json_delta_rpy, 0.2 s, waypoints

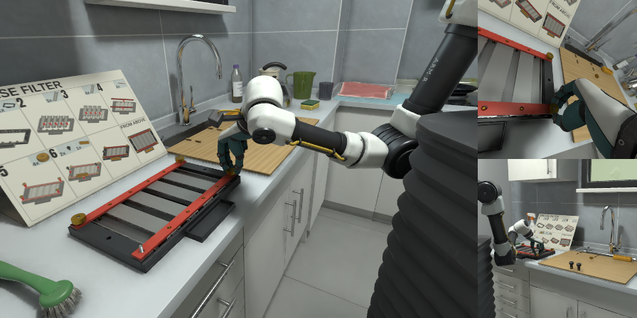R 428 -360 45, 0 0 -100, 44 -90 0, 13, tips 9 34 123, 25 63 125, 7 61 124, -10 42 56, -22 41 51. Base. Camera 489 250 359, -12 -90 -43, -99 14 -2

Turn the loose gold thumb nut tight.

{"arm": {"position": {"x": 1.5, "y": 0.2, "z": 0.8}, "rotation": {"roll": 0.0, "pitch": -0.2, "yaw": 0.3}, "grip": 0.01, "thumb": {"thumb_x": 8.4, "thumb_y": 11.0, "thumb_z": -3.0}, "index": {"index_x": -2.2, "index_y": -7.9, "index_z": -2.0}, "middle": {"middle_x": -1.0, "middle_y": -4.3, "middle_z": -1.1}, "ring": {"ring_x": -0.6, "ring_y": 0.5, "ring_z": -0.5}, "little": {"little_x": 0.3, "little_y": 0.0, "little_z": -0.1}}, "base": {"forward": 0.1, "left": 0.2, "turn_left": 0.0}}
